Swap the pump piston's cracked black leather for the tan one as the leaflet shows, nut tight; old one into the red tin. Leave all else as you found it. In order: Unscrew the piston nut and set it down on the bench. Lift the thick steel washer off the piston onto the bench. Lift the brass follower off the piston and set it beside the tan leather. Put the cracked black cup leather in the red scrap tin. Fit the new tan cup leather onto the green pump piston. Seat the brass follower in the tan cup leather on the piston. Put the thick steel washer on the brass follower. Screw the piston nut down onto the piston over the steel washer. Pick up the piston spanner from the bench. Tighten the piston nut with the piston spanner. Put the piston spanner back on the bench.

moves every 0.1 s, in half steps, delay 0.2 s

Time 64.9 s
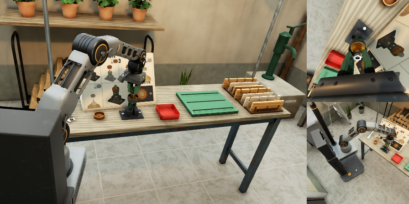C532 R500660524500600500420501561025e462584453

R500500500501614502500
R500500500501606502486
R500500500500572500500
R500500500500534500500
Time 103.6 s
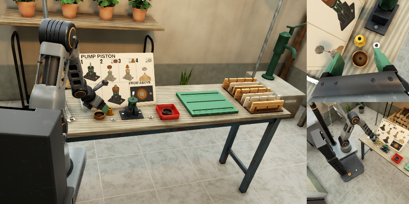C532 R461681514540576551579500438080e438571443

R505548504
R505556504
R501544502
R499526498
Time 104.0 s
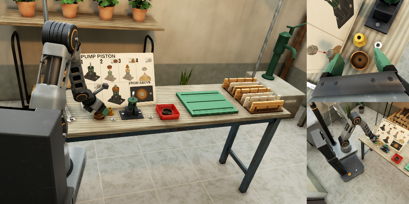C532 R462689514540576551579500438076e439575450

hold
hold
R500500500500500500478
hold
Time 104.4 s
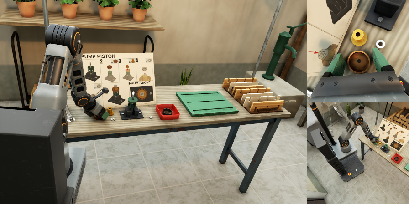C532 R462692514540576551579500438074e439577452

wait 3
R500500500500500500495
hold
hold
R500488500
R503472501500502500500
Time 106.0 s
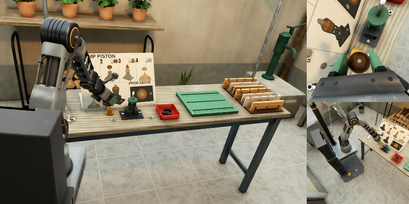C532 R476668518544576547572501431056e443568436

R577436523500510500500
R575446523500510500500
R568464520502508499500
R557484518501506497500
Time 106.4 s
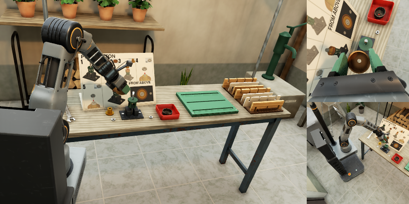C532 R492653523548576543567500426056e446568435

R538508511499506498500
R519524507
R507520503500502500500
hold
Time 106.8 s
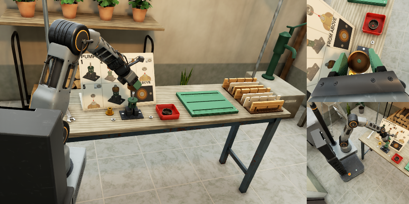C532 R503651526550576541563500423056e450570438

hold
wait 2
R500504500
R500508500
R500516500
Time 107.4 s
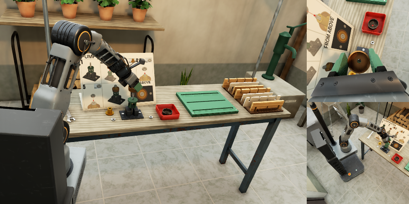C532 R503653526550576541563500422056e450570439

R499522498
R499536498
R500548500
R500552500
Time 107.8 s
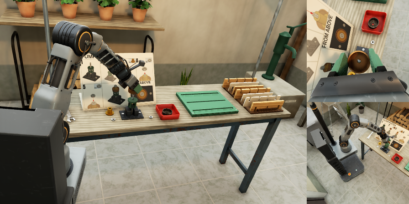C532 R503657526551576541563500422056e451572441

R500544500
R499524498
R500508500
hold
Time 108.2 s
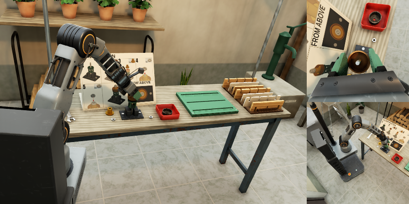C532 R503666526551576541563500422056e452574445

hold
R500502500500500500516
hold
hold
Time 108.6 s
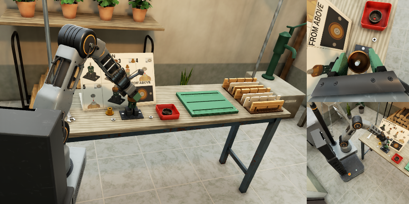C532 R503667526551576541563500422056e453575445

hold
hold
hold
hold
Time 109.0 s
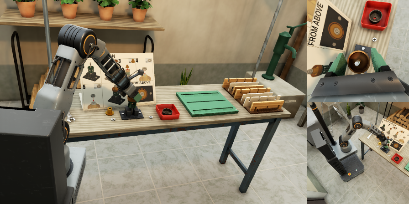C532 R503667526551576541563500422071e453575445

hold
R500488500
R500468500
R492458496500500500474
R478464488500498500500
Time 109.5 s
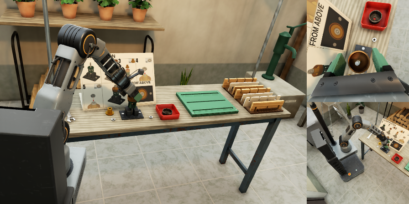C532 R503664526551576541563500422072e452574444

R452480486500494500500
R426500489500490500500
R410524497500490500500
R407546504500490500500
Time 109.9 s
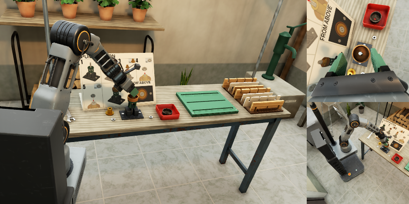C532 R494660523549576543566500425056e447570439

R421562507500490500500
R439568506500490500500
R462566504500492500500
R479556502501494502500
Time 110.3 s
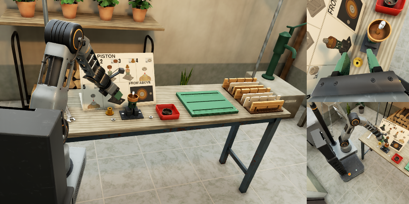C532 R477671525546575547571500430046e443572444

R493538500499496503500
R497516499
R500502500500498500500
hold
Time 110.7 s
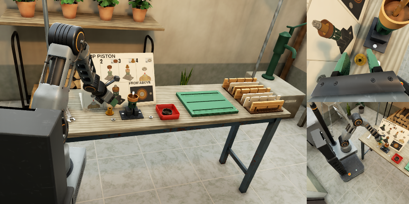C532 R474680525544576548573500432046e443576449

hold
hold
R500518500500500500494
R500536500
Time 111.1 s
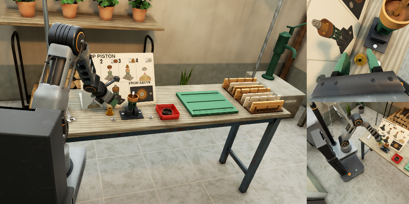C532 R474680525544576548574500433046e443575449

R500544500
R499540498
R499526498
R500510500
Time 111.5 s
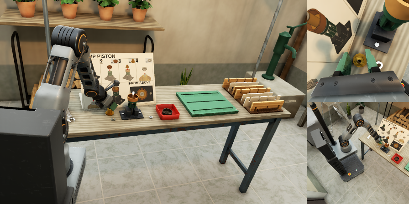C532 R474688525544576548574500433040e444580454

hold
R500500500500500500481
hold
hold
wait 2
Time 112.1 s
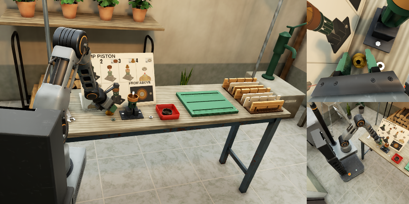C532 R474689525544575549574500433040e444580455

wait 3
R500500500500500500495
hold
hold
R500488500
R502472499500502500500
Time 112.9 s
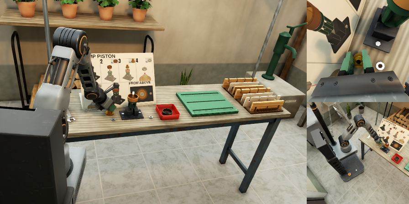C532 R474689525544575549574500433024e444580455

R504444499500504500500
R510420501500506500500
R522406497500508500500
R534404497502508499500
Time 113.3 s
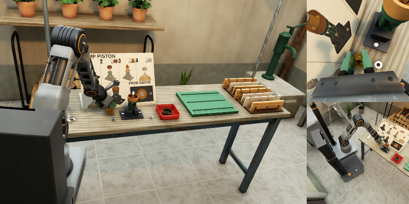C532 R475681525545576548573500431024e443575449

R547408495502508499500
R557412496500508500500
R567422497500508500500
R574434499499508498500
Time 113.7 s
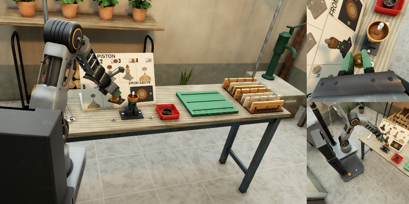C532 R483661524548575545568500427024e444568437

R572454503499508498500
R565472508500506500500
R548494511502504499500
R530510514
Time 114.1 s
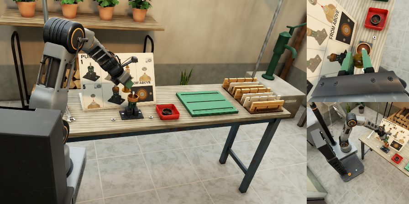C532 R496650524550576542565500424024e446568434

R514510510
R505504504500502500500
hold
hold
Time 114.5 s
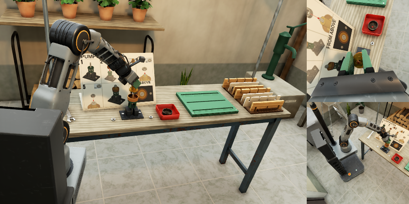C532 R503650526551575542563500422024e450570438

hold
hold
R499502498
R497506499
R498514501
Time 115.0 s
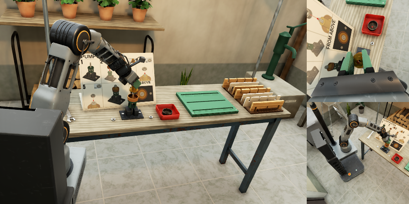C532 R503651526551575541562500422024e450570438

R500522500
R499534498
R499544498
R500546500
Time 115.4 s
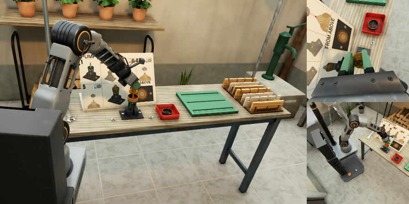C532 R503653526551575541562500422024e450570439

R500538500
R499522498
hold
hold
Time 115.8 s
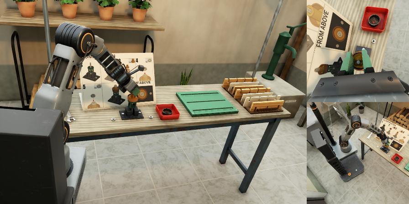C532 R503663526551575541562500422024e452573444

R500500500
R500500500498498501514
hold
R500500500500500500500
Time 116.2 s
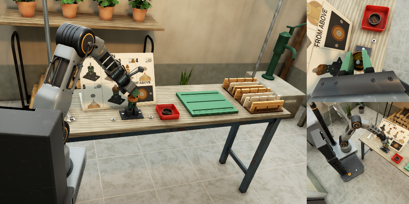C532 R503663526551575541563500422024e452573444

hold
hold
hold
R500496500
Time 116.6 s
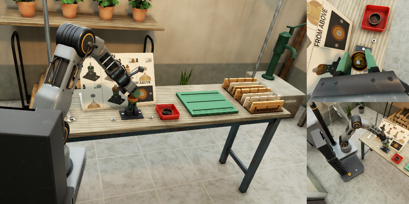C532 R503663526551576541563500422038e452573444

R500480500
R499462498500500500503
R491460494
R483472489
R469498478500498500500
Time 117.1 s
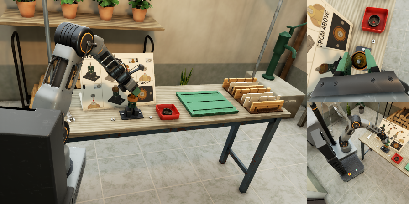C532 R503659526551576541563500422038e451572442

R454524470
R444546462500496500500
R440564460498496501500
R443576461498496501500
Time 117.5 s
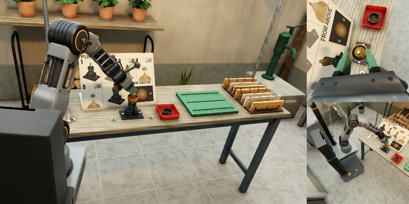C532 R495659521551575542564500423041e447569437

R452582467498496501500
R464578474
R474570481501498502500
R486556490501498502500
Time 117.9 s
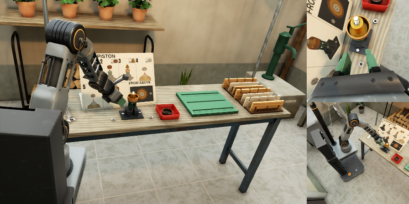C532 R484675513549576543566499425041e445571442

R492544496
R497524499
hold
hold
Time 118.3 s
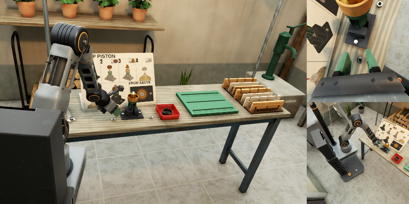C532 R481686512548576544567500426041e446575448

hold
R502518499499500498494
R502534499
R500534500
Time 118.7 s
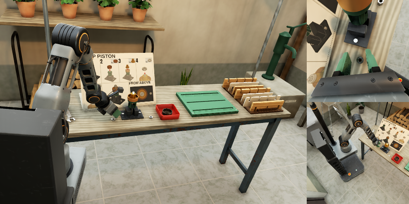C532 R481687512548576544567500426041e446575448

R500524500
hold
hold
R500500500
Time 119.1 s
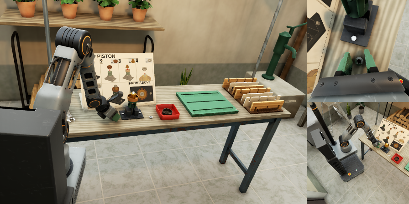C532 R481693512549576544567500426035e447579453

R500502500498500501483
hold
hold
R502500499
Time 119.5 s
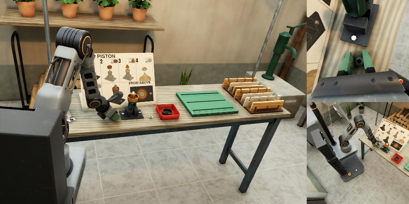C532 R481694512548576543567500426022e447579454

hold
R500500500500500500496
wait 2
R500488500
R500472500
R504446502
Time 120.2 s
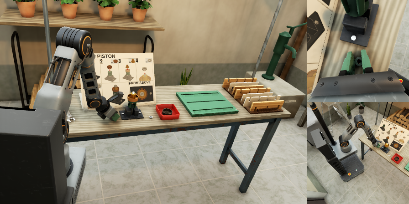C532 R481693512548576543567500426021e447579453

R509422506502502499500
R518408512
R526404518500504500500
R538406528500504500500
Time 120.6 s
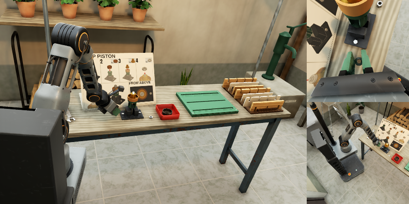C532 R482680512549576543567500425021e446572443

R545410533500504500500
R553420537
R556432538500502500500
R555454536502502499500
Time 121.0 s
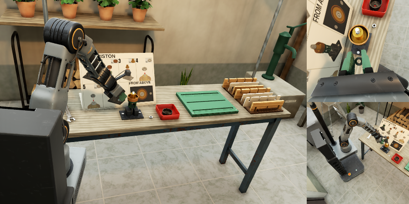C532 R491661518550576542564500423021e446568435

R547474531502502499500
R534498523
R519514514499502498500
R509514506
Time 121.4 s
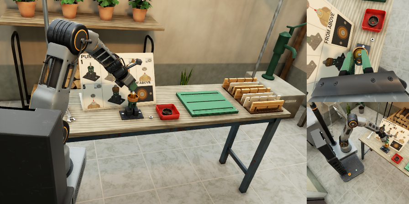C532 R501652525550576541563500423021e449570438

R502506503500500500500
R500500500
hold
hold
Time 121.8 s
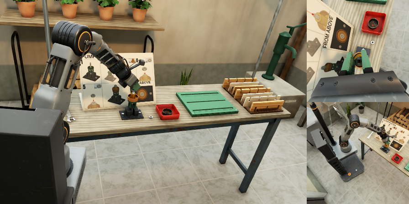C532 R503655526551576541563500422021e450571440

R500504500
R500508500
R500514500
R499520498
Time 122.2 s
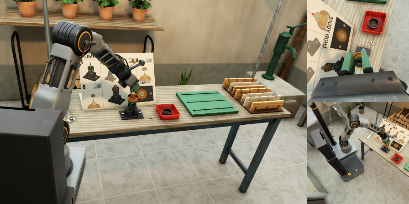C532 R503655526551576541563500422021e450571440

R499520498
R500516500
R500508500
hold
